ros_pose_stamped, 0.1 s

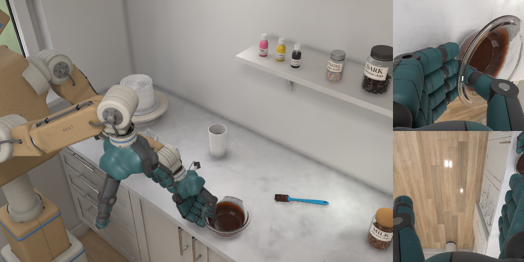R 634 69 469, -1 -1 -100, 0 100 -1, 156, tips 0 -96 181, 43 93 184, 14 93 184, -14 93 184, -43 93 184. L 555 427 53, 51 19 -84, 79 28 55, 0, tips 0 14 179, 43 -9 183, 14 -10 183, -14 -10 183, -43 -9 183. Camera 1253 -347 1207, -55 58 -60, 74 67 -3
right_pose: {position: {x: 0.6343, y: 0.0685, z: 0.4691}, orientation: {x: -0.001, y: -1.000, z: 0.003, w: 0.003}}
right_gripper: {position: 0.1564}
right_thumb: {thumb_x: 0.0000, thumb_y: -0.0958, thumb_z: 0.1806}
right_index: {index_x: 0.0427, index_y: 0.0929, index_z: 0.1837}
right_middle: {middle_x: 0.0142, middle_y: 0.0929, middle_z: 0.1837}
right_ring: {ring_x: -0.0142, ring_y: 0.0929, ring_z: 0.1837}
right_little: {little_x: -0.0427, little_y: 0.0929, little_z: 0.1837}
left_pose: {position: {x: 0.5554, y: 0.4267, z: 0.0526}, orientation: {x: 0.554, y: 0.782, z: 0.234, w: 0.162}}
left_gripper: {position: 0.0000}
left_thumb: {thumb_x: 0.0000, thumb_y: 0.0143, thumb_z: 0.1792}
left_index: {index_x: 0.0427, index_y: -0.0095, index_z: 0.1831}
left_middle: {middle_x: 0.0142, middle_y: -0.0096, middle_z: 0.1831}
left_ring: {ring_x: -0.0142, ring_y: -0.0096, ring_z: 0.1831}
left_little: {little_x: -0.0427, little_y: -0.0094, little_z: 0.1831}

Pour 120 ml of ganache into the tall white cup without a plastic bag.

right_pose: {position: {x: 0.6342, y: 0.0684, z: 0.4691}, orientation: {x: -0.001, y: -1.000, z: 0.003, w: 0.003}}
left_pose: {position: {x: 0.5555, y: 0.4270, z: 0.0525}, orientation: {x: 0.553, y: 0.782, z: 0.235, w: 0.166}}
left_thumb: {thumb_x: 0.0000, thumb_y: 0.0028, thumb_z: 0.1737}
left_index: {index_x: 0.0427, index_y: -0.0045, index_z: 0.1811}
left_middle: {middle_x: 0.0142, middle_y: -0.0046, middle_z: 0.1811}
left_ring: {ring_x: -0.0142, ring_y: -0.0051, ring_z: 0.1811}
left_little: {little_x: -0.0427, little_y: -0.0044, little_z: 0.1811}
